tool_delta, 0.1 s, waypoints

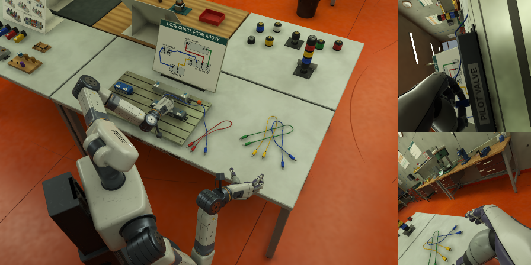R 140 1165 709, 22 38 90, 96 6 -27, 96, tips 15 -12 123, 21 106 124, 4 106 125, -13 107 122, -28 104 102. L -236 1333 1266, -23 40 89, -92 21 -33, 0, tips 11 -37 104, 18 -58 107, 6 -46 63, -10 -44 56, -22 -42 51. Base. Camera 1400, -3 78 62, 100 4 0

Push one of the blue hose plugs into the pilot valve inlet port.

R501500501 L500500500500500500500t511475481i507526479m500501500r500500500l500500500 B500500500
